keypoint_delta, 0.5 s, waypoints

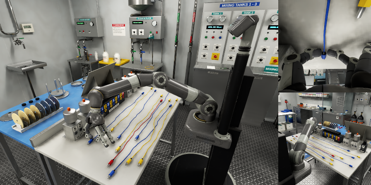R -293 662 741, -12 94 -32, 89 -4 -45, 15, tips 0 -20 157, 30 125 157, 0 18 160, -30 124 158. Base. Camera 668, -1 42 91, 100 2 0

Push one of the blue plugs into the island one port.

R500502500508499496490500505t500505501i500500499m500493500r500501500 B500500500
